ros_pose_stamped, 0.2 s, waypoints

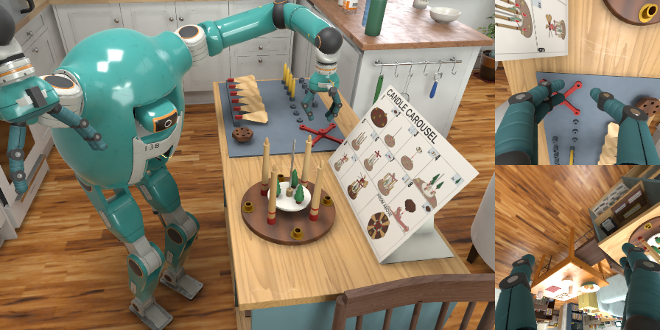R 334 -387 339, 34 0 -94, 0 100 0, 126, tips 0 -75 146, 12 74 147, -12 74 147. L 490 344 153, 1 3 -100, -74 -67 -2, 38, tips 0 28 145, 12 -27 147, -12 -27 147. Base. Camera 901 -633 728, -46 66 -60, 82 58 1
right_pose: {position: {x: 0.3339, y: -0.3867, z: 0.3387}, orientation: {x: -0.002, y: 0.985, z: 0.001, w: 0.174}}
right_gripper: {position: 0.1261}
right_thumb: {thumb_x: 0.0000, thumb_y: -0.0749, thumb_z: 0.1456}
right_index: {index_x: 0.0115, index_y: 0.0737, index_z: 0.1467}
right_middle: {middle_x: -0.0115, middle_y: 0.0736, middle_z: 0.1467}
left_pose: {position: {x: 0.4896, y: 0.3443, z: 0.1525}, orientation: {x: -0.915, y: 0.404, z: 0.002, w: 0.014}}
left_gripper: {position: 0.0378}
left_thumb: {thumb_x: 0.0000, thumb_y: 0.0278, thumb_z: 0.1453}
left_index: {index_x: 0.0115, index_y: -0.0271, index_z: 0.1470}
left_middle: {middle_x: -0.0115, middle_y: -0.0270, middle_z: 0.1468}
base: {forward: 0.0000, left: 0.0000, turn_left: 0.000}

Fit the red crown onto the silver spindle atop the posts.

right_pose: {position: {x: 0.3338, y: -0.3868, z: 0.3388}, orientation: {x: -0.002, y: 0.985, z: 0.000, w: 0.174}}
left_pose: {position: {x: 0.4748, y: 0.3964, z: 0.1217}, orientation: {x: -0.915, y: 0.404, z: 0.002, w: 0.004}}
left_thumb: {thumb_x: 0.0000, thumb_y: 0.0274, thumb_z: 0.1452}
left_index: {index_x: 0.0115, index_y: -0.0267, index_z: 0.1470}
left_middle: {middle_x: -0.0115, middle_y: -0.0267, middle_z: 0.1468}
base: {forward: -0.0001, left: 0.0000, turn_left: 0.000}
